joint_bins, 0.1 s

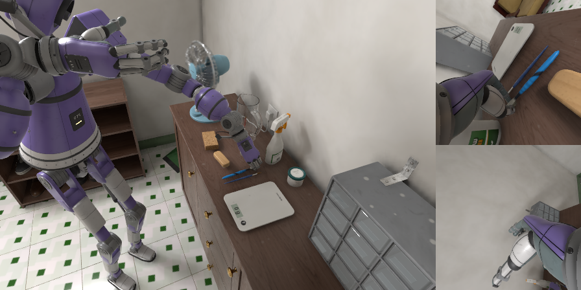R joints 81 49 -23 130 -121 63 -42, 446 -83 660, 30 95 12, 94 -27 -20, 96, tips 15 -12 123, 21 106 124, 4 106 125, -13 107 122. L joints 58 42 -62 59 70 -26 -45, 594 316 17, 29 28 -91, -70 72 0, 1, tips 15 -35 124, 16 -59 126, 6 -44 73, -10 -40 65. Torso joints 511. Camera 789 -493 820, -31 70 -64, 91 41 0

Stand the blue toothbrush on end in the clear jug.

128 128 128 128 128 128 128 255 128 128 128 128 128 128 128 128 128 128 128 128 128 129 128 129 127 128 129 1 128 129 129 128 128 128 128 128 128 128 128 128 128
